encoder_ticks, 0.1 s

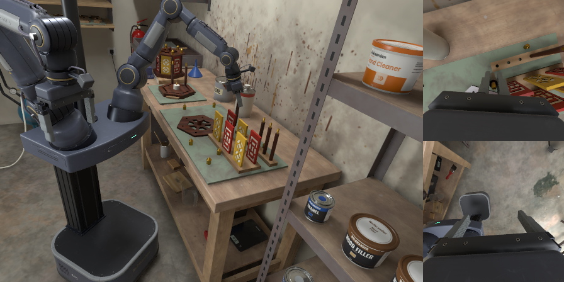R joints 9 -7 3 102 -20 84 -4, 330 -330 1187, 0 0 -100, 0 -100 0, 110. L joints 17 21 -1 94 -33 43 30, 513 419 1051, 30 17 -94, 52 -86 1, 15. Torso joints 577. Base. Camera 897 -729 1546, -35 79 -51, 89 45 10
2153,1968,2088,3205,1825,3000,2005,110,2242,2283,2039,3115,1676,2533,2392,15,577,0,0,2048

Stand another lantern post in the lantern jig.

2153,1968,2088,3205,1825,3000,2006,110,2269,2212,2004,3190,1679,2518,2418,0,577,0,0,2048
